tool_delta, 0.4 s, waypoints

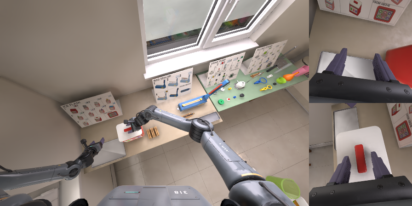R -196 818 106, -60 77 -22, -33 0 94, 50. L -441 864 14, -18 85 50, 94 0 34, 63. Base. Head 0 69. Camera 1074, 0 93 36, 100 0 0

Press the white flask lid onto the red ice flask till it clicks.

R493499432499500501500 L500500500 B500500500
